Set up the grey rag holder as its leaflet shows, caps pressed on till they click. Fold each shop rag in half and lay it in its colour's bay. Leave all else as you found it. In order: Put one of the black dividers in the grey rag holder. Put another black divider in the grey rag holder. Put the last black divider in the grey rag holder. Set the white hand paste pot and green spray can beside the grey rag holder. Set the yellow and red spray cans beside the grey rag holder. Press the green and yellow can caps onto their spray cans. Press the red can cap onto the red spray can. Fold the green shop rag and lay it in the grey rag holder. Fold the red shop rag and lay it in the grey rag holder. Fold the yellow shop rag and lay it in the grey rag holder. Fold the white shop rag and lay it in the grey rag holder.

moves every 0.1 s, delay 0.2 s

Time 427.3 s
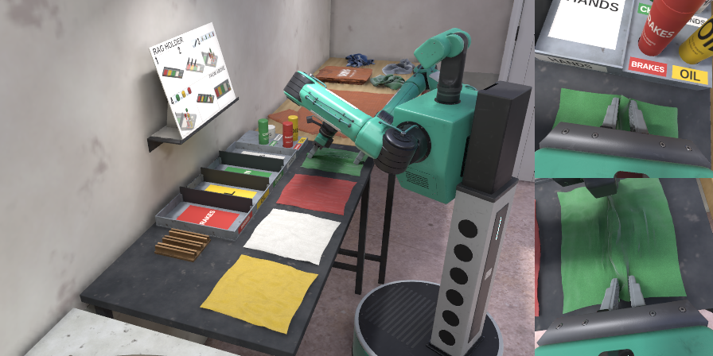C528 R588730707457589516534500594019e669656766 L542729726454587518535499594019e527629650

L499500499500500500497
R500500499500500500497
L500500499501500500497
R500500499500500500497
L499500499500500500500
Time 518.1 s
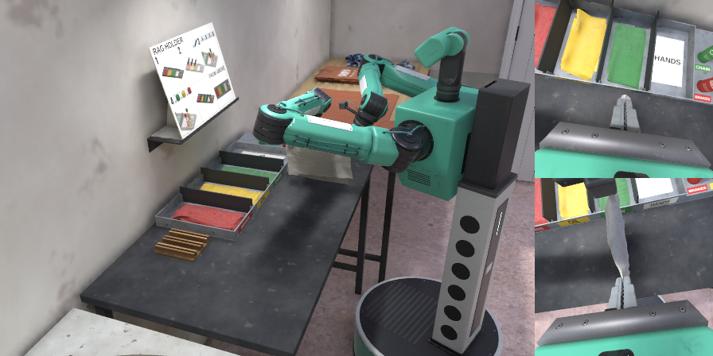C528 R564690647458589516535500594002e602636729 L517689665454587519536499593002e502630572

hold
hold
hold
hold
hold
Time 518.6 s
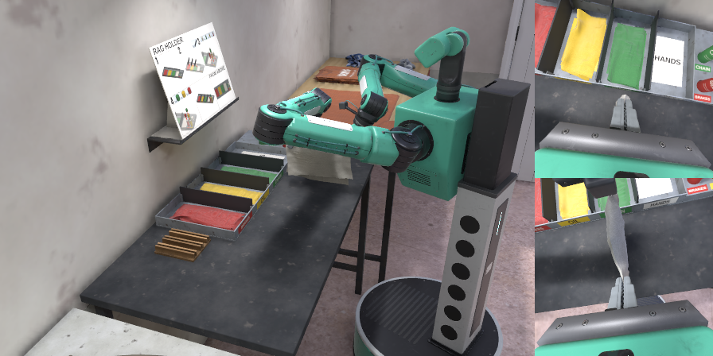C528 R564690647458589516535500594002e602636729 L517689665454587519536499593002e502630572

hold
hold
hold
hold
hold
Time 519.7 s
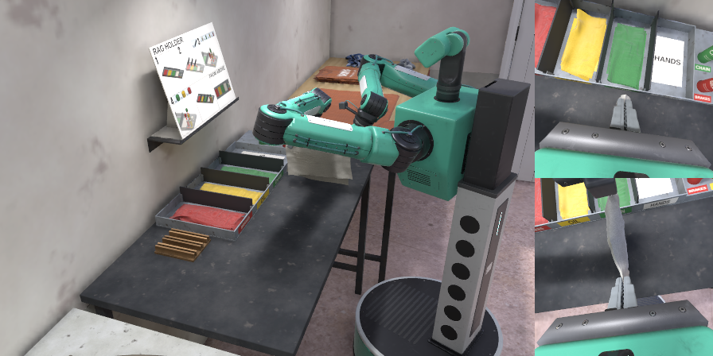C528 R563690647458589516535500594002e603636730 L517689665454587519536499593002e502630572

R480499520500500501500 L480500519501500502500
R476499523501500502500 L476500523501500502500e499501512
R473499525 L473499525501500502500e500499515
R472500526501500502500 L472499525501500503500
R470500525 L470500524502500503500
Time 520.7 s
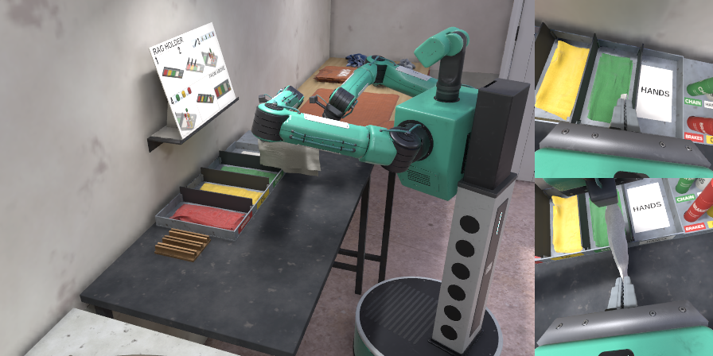C528 R536691668454587518535499594002e608639738 L489691686448583521536499593002e501633584

R469500518 L469504517502500504500e499507512
R469500516501500502500 L469503516502500504500e499508513
R470501515 L471503515e500507513
R472501514500500502500 L473503514501500502500e500508514
R475501513 L474502513501500502500e500508513
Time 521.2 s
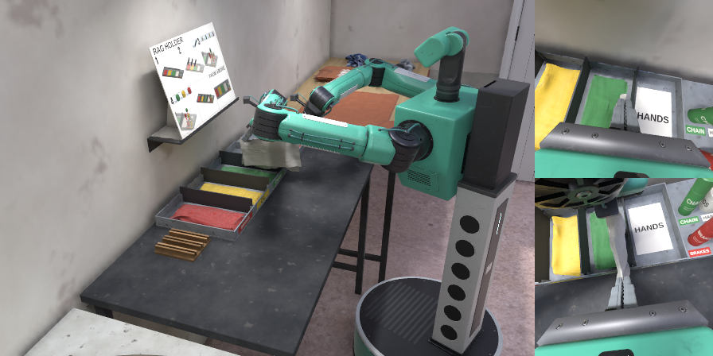C528 R517692677451585519535499594002e606641736 L471693695442578523535499593002e500635590

R475501512 L475502512e501505513
R476501512501500501500 L477502512501500501500
R478502513 L478502512
R487505514500500500500 L487502514
R497508516499500499500 L497502516499500499500
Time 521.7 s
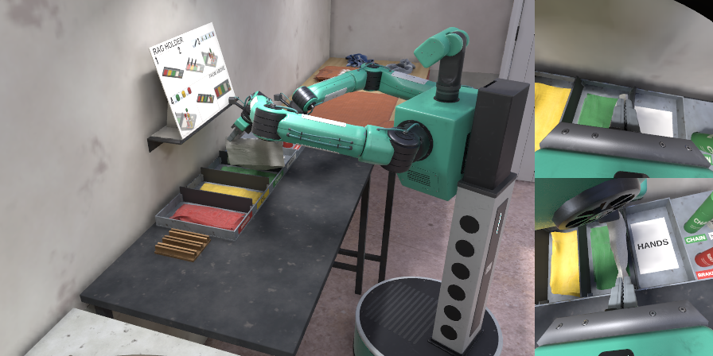C528 R502693684450585519535500594002e602644732 L456696701440577524535499594002e500638597

R504510517499500498500 L504501518
R507511517499500497500 L507502518499500499500
R508511516499500498500 L507505516500500498500
R508511517499500499500 L507508516500500498500
R508511517499500499500 L507509517499500498500e506507522
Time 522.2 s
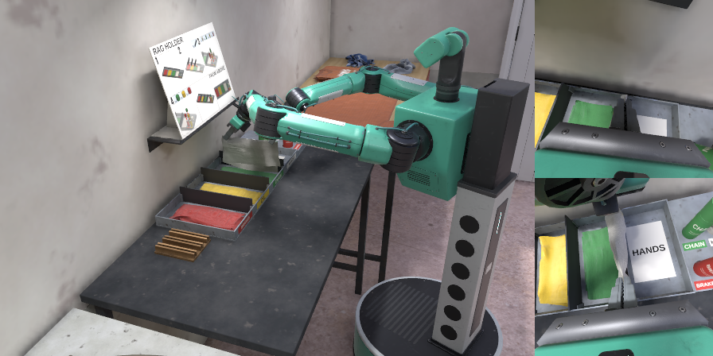C528 R499698692453586518535500594002e603648733 L453698710442578523536499593002e501640607

R507512517500500499500 L508510517499500498500e507506522
R507513516500500499500 L508512515500500498500e506508520
R507515514500500499500 L507514514501501497500
R506516512500500498500 L506515512501501497500
R506518511 L506517511501500497500
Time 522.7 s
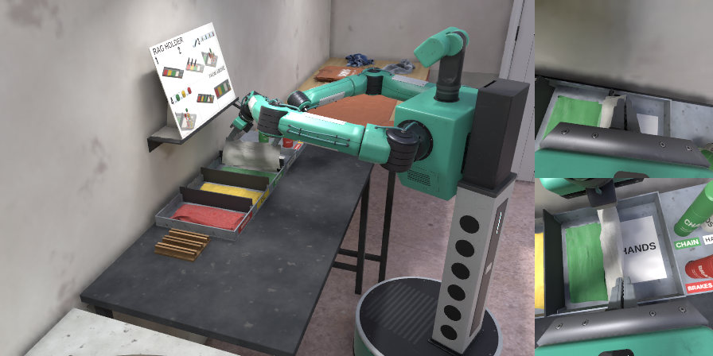C528 R502705701455587517535500594003e607652739 L455704719445581522535499593002e504643616

R506518511501500499500 L506517511501500497500
R506518511501500499500 L506517511501500496500
R506518511 L506518511501500496500
R506517511500500499500 L506517511501500496500
R506514511501500499500 L506514512501500497500
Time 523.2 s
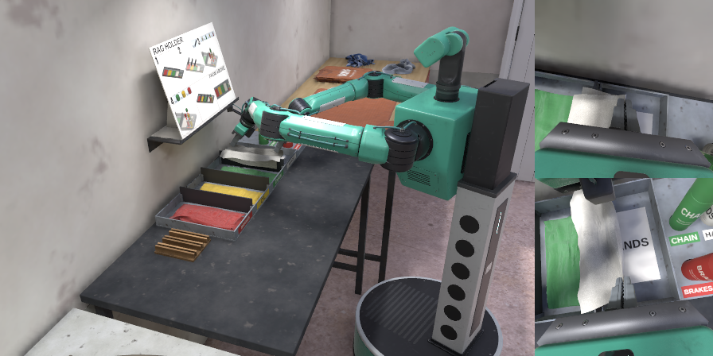C528 R504715708457589518535498594003e609656742 L457714726451584524536494593002e505650623

R506511513501500499500 L507511512501500497500
R507507513502500499500 L507507512502501497500
R507504513 L507504512502501497500e508506515
R507503511502500499500 L507502512502500497500
R507502511 L506501512502500497500
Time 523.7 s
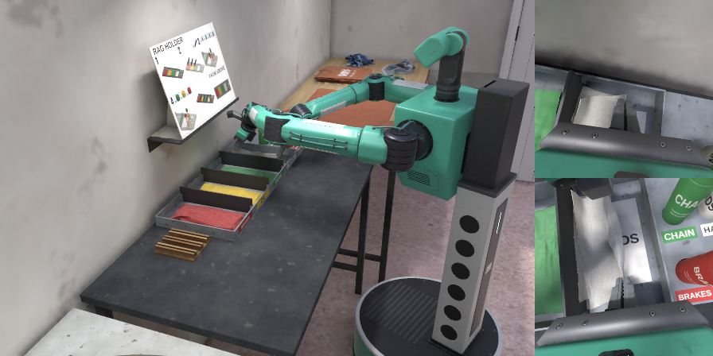C528 R507723714459589519535496594003e612660745 L460722732457586526536490593002e508656629

R505502510501500499500 L506502510502500497500
R504501508 L505501508
R503500504501500500500 L503500503501500499500
L502499500
hold
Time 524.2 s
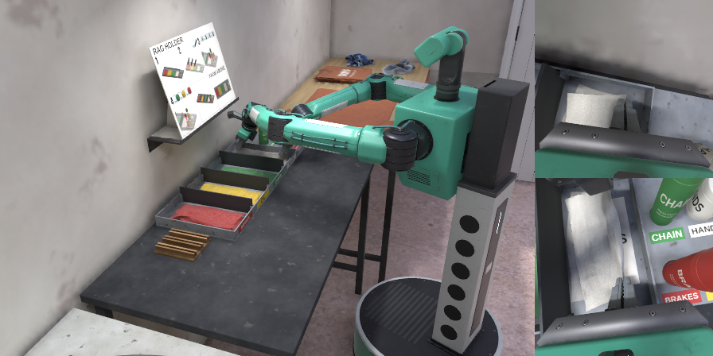C528 R509725720460589521535493594003e614660747 L462723738461588529535485592002e511658634

hold
R501498500500500500524 L501498500500500500524
L501497500
R501497500 L502497500
R502497500 L502496500
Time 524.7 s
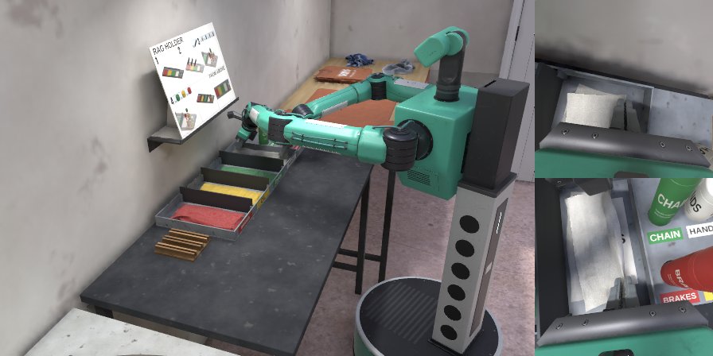C528 R509724720460589522535493593017e614660747 L462723739462588529535485592009e511658634

R502494500 L502493499500500501500
R503490499 L503489499500500502500
R503485499 L504485498501500502500
R504482498e503497502 L504482498501500503500
R506479496 L505479495501499503500
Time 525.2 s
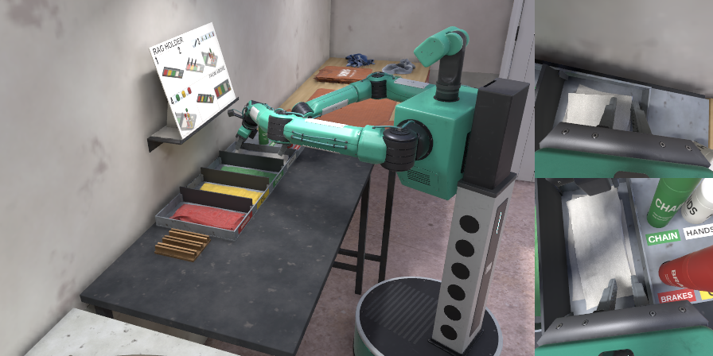C528 R509722721460589522535493594027e615658748 L463721739461587529535485592026e510657634

R508477493499500501500 L508477492500499503500e497485495
R510474488498500501500 L510474487498500503500e497480492
R513474483498500501500 L512474483496500503500
R515474481498500501500 L514474480495500502500
R517475480497500500500 L517475480495500500500
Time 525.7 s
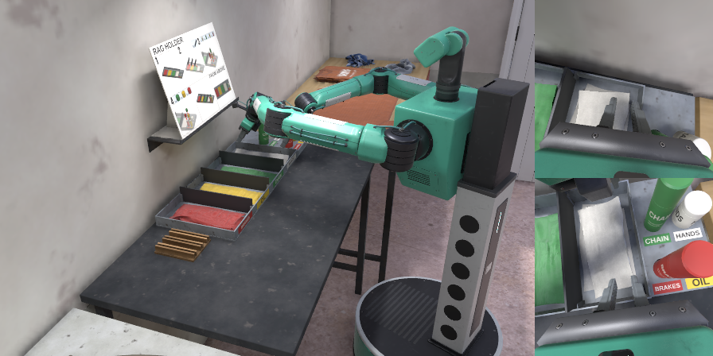C528 R512711717459589520535495594027e617653750 L466710736456585529536487593026e508648629

R525482480497500499500 L522481479494500495500
R532489481498500499500 L527487479493500490500
R536493482498500498500 L529491478492500487500e498494494
R536493482498500497500 L530492479492501486500e498496496
R536494483498500497500 L530492479492501486500e499496497
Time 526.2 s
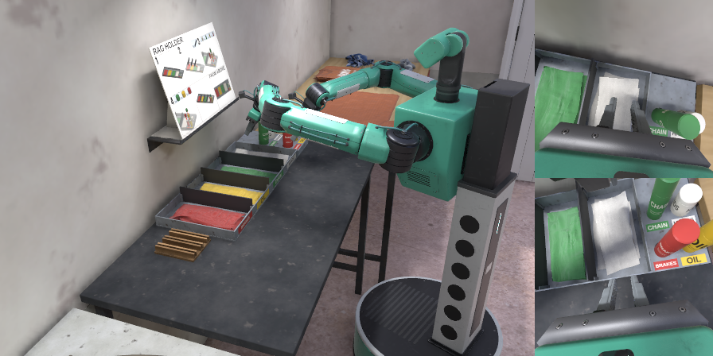C528 R524701708459590517535498594027e622648753 L476699725461590520535494593026e506641621

R535495483498500497500 L529493480492500486500
R532495485 L526492482493500487500
R527495486499500498500 L523493484494500489500
R520496490499500498500 L517495488495500492500
R512497494 L511497493497500495500
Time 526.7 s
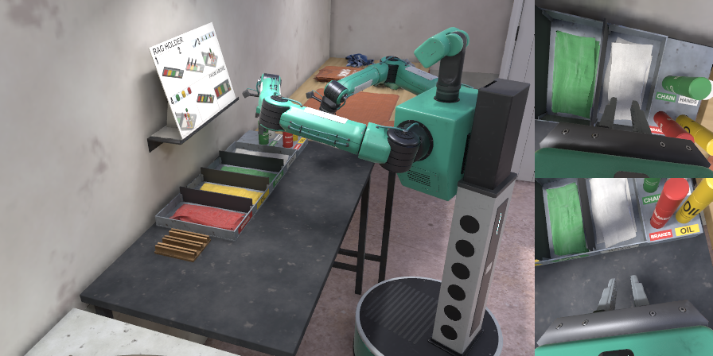C528 R543698699463592514535500594027e629645757 L491695715485598508536498593026e505638617

R506499497 L506498497
hold
hold
hold
hold
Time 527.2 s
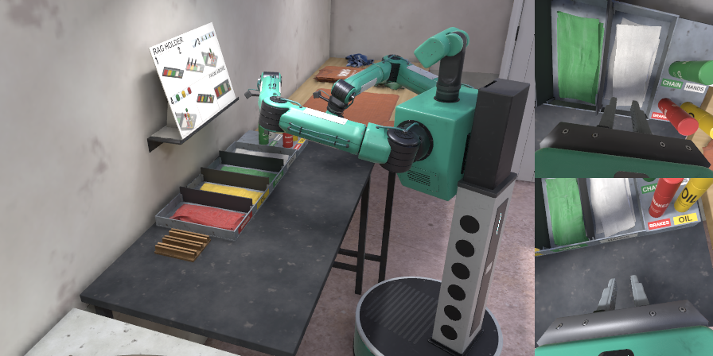C528 R549697697465593513535500594027e630644758 L496693712493600504536499593026e505638616

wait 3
L504503498500500499495
L508508495
L514515491499500498495
L520522488498500497500
L524527486498500497495e496511494
L524529485499500496500e496510494
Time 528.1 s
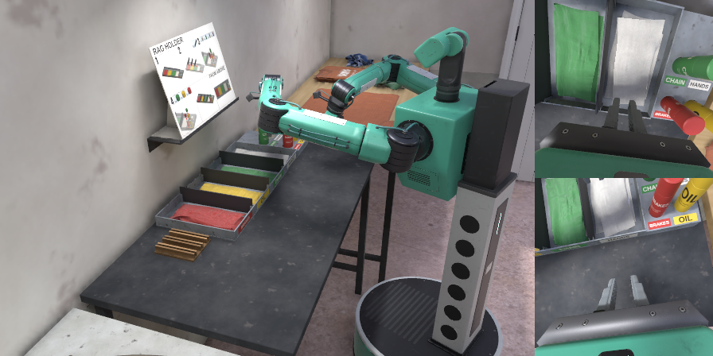C528 R549697697465593513535500594027e630644758 L499697710495600504536499593016e504640614

L520528487499500497497e496514495
L515528491499500498500e497516497
L510526495499500499497e499514502
L506524497500500499500e499512501
R501499500 L504521498
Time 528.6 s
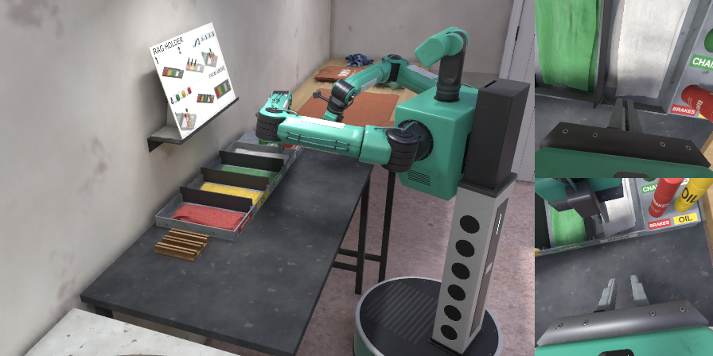C528 R549697697465593513535500594027e630643758 L510713704500600501535499594007e502646611

L503519499
L502517499
L501513500
L501508499
L502504499
